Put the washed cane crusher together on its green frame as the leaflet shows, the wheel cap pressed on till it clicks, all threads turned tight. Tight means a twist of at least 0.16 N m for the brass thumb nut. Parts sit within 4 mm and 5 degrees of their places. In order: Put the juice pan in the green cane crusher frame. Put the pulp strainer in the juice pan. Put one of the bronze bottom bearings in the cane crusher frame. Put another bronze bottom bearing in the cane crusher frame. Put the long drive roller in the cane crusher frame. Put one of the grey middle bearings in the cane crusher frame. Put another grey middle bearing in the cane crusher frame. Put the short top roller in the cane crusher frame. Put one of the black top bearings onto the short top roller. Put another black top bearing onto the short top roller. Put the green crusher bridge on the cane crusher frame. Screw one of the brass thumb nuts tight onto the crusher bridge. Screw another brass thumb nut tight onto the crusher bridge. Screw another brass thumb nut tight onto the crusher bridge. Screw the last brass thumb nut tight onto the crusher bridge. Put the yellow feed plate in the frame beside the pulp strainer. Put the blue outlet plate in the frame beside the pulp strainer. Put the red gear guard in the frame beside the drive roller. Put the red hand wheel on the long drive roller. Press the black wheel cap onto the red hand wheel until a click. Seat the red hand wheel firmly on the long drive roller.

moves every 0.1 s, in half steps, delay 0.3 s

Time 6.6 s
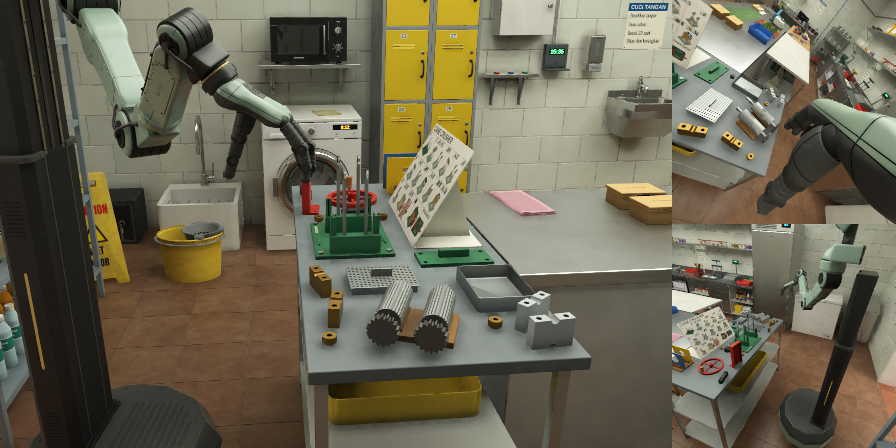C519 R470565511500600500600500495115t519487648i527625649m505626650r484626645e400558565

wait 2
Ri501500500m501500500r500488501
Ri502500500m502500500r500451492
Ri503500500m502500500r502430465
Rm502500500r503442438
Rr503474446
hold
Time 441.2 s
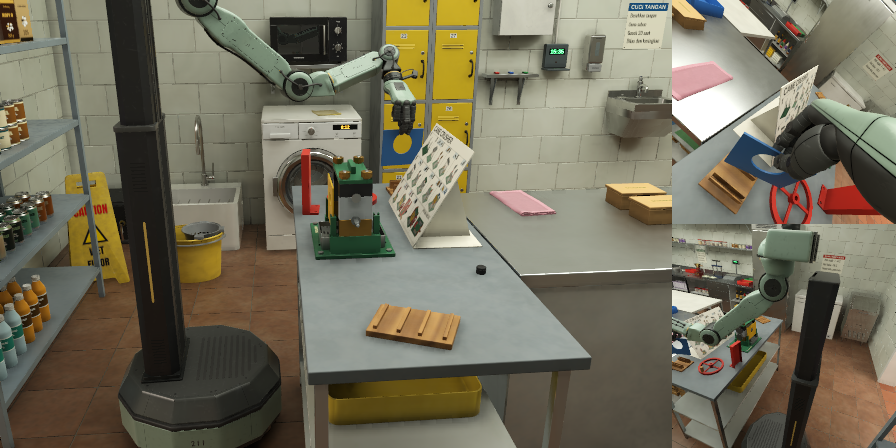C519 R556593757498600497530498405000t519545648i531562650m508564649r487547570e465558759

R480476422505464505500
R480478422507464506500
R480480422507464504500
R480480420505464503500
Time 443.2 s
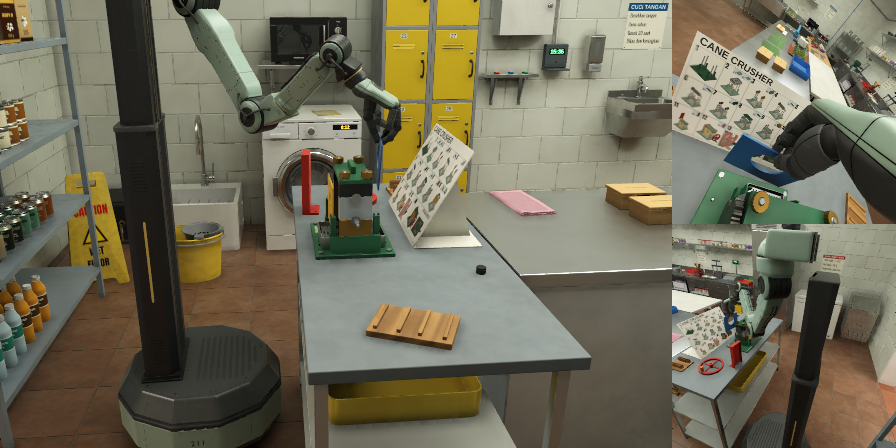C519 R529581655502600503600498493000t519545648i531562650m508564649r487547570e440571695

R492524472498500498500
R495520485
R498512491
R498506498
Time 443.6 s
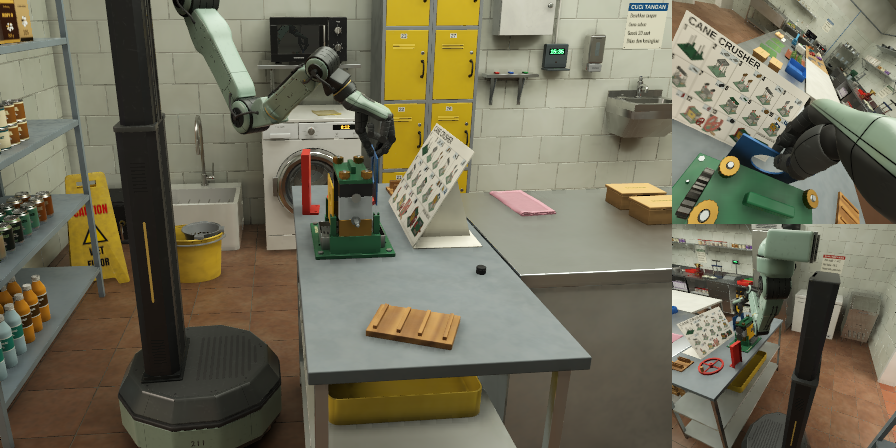C519 R525587641506600502600494497000t519545648i531562650m508564649r487547570e437570691

hold
hold
R505496507493496505500
R510496510487492512500
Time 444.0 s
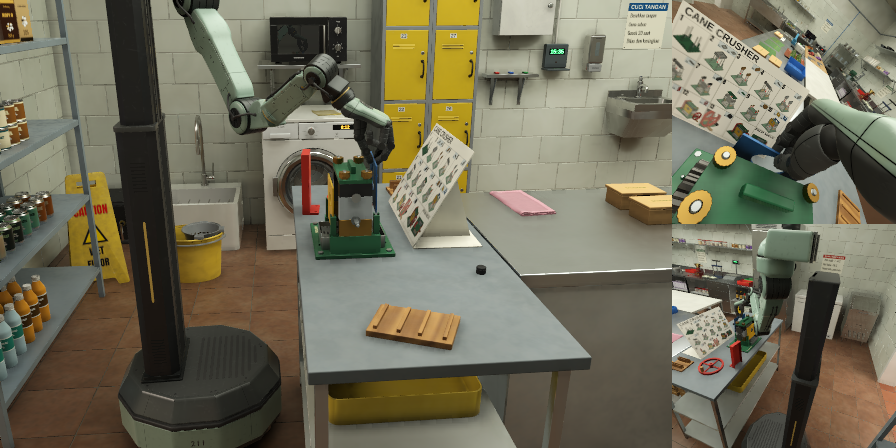C519 R524590640507600502600494496000t519545648i531562650m508564649r487547570e436571691

R510496510487494512500
R509498508490496508500
R505506505494498507500
R505514503
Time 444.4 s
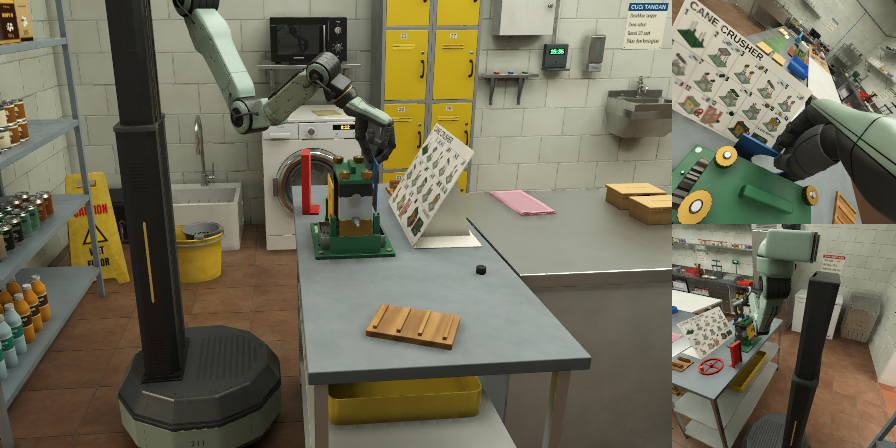C519 R526589641501600496600499500000t519545648i531562650m508564649r487547570e439570692

R505510505499500504500
R502504509499500504500
R503502503503500505500
R503506495507500508500
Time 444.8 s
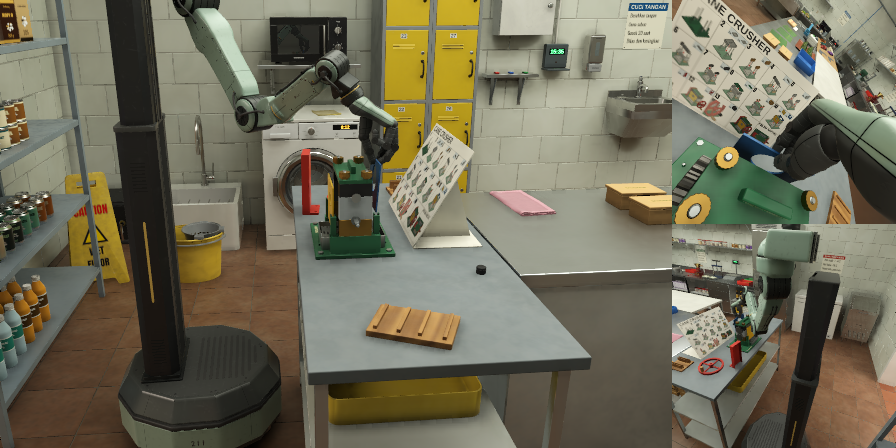C519 R527591642497600493600503501000t519545648i531562650m508564649r487547570e441569693

R504506491506500509500
R504504491505500507500
hold
hold
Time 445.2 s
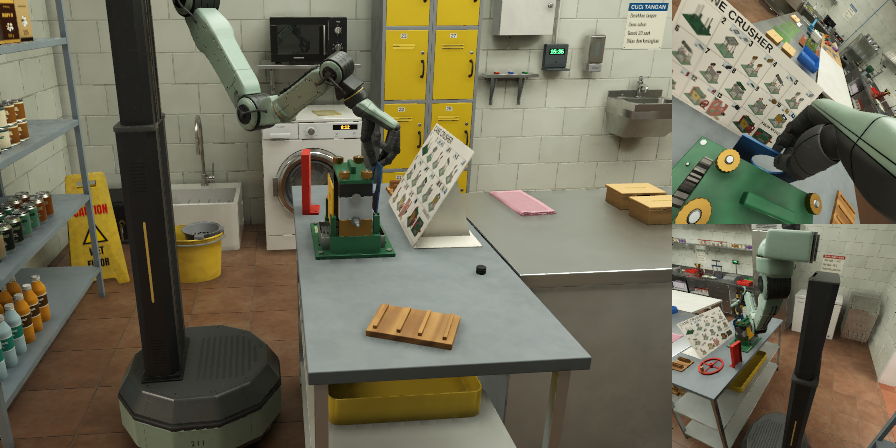C519 R527593642492600495600508501000t519545648i531562650m508564649r487547570e443567691

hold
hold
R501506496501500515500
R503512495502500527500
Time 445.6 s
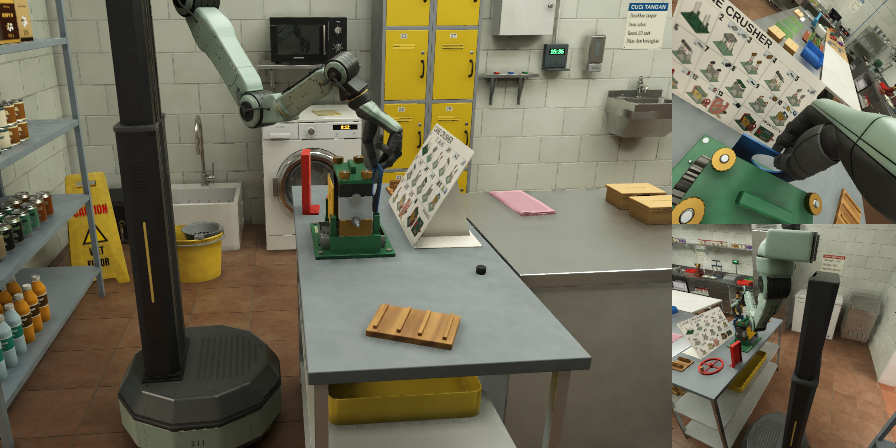C519 R528593641490599497599510502000t519545648i531562650m508564649r487547570e444566690

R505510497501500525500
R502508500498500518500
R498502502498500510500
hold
